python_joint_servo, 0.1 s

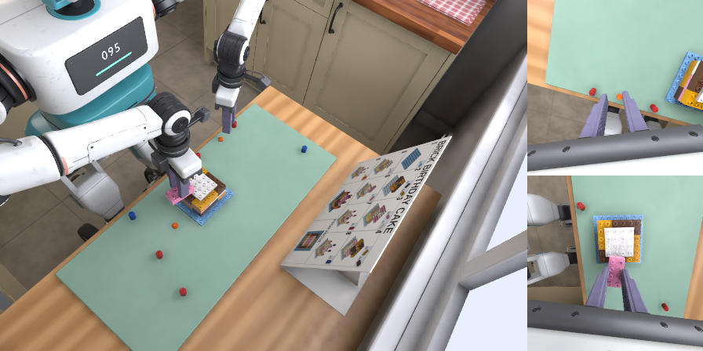R joints 116 26 -108 111 -70 77 2, 386 -77 116, 0 -1 -100, 97 -23 0, 24. L joints 127 44 -127 130 -75 66 97, 337 180 78, 0 -1 -100, 38 -92 1, 30. Torso joints 274. Base. Camera 723 -365 866, -22 50 -84, 82 56 12
right.servo_j([2.021, 0.451, -1.888, 1.933, -1.223, 1.346, 0.036])
right.gripper.move(0.024)
left.servo_j([2.224, 0.764, -2.223, 2.273, -1.309, 1.154, 1.693])
left.gripper.move(0.030)
torso.move(0.274)
base.move(0.000, 0.000, 0.000)

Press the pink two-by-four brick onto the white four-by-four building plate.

right.servo_j([1.989, 0.336, -1.853, 1.825, -1.213, 1.352, -0.061])
right.gripper.move(0.000)
left.servo_j([2.144, 0.947, -2.178, 2.331, -1.415, 1.263, 1.740])
